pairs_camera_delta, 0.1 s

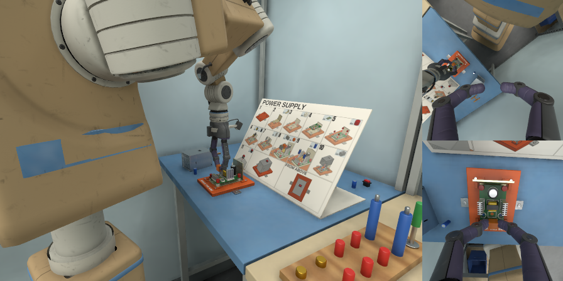R 28 80 735, 2 97 26, 45 22 -86, 13, tips 0 -14 145, 0 16 146. L -225 -209 665, 2 96 27, -98 -2 18, 25, tips 0 21 130, 0 -20 130. Base. Camera 350, -3 -96 -27

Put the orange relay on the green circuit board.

R: position x=+2 y=+11 z=+7 rotation rx=+0.5 ry=+0.1 rz=-0.3 grip=-13 thumb thumb_x=+0 thumb_y=+7 thumb_z=-3 index index_x=+0 index_y=-11 index_z=-5 | L: position x=+0 y=+0 z=+0 grip=-1 thumb thumb_x=+0 thumb_y=+1 thumb_z=+0 index index_x=+0 index_y=+0 index_z=+0 | base forward=+0 left=+0 turn_left=+0.0
